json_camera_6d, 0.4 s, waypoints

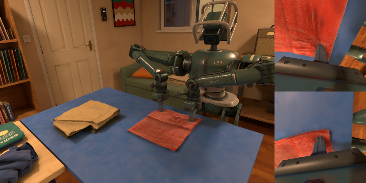R 147 111 1072, 4 93 36, 69 -29 67, 0. L 297 152 948, 5 93 36, 69 -30 66, 0. Base. Camera 1311, -6 -93 -37
{"right": {"position": [0.147, 0.111, 1.072], "rotation": [-0.725, -0.219, 0.653, 0.687, -0.291, 0.666], "gripper": 0.000}, "left": {"position": [0.297, 0.152, 0.948], "rotation": [-0.725, -0.214, 0.655, 0.687, -0.298, 0.663], "gripper": 0.000}, "base": [0.000, 0.000, 0.000]}

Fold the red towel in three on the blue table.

{"right": {"position": [0.157, 0.109, 1.087], "rotation": [-0.731, -0.213, 0.649, 0.680, -0.304, 0.667], "gripper": 0.000}, "left": {"position": [0.307, 0.151, 0.961], "rotation": [-0.730, -0.210, 0.651, 0.681, -0.303, 0.666], "gripper": 0.000}, "base": [0.000, 0.000, 0.000]}
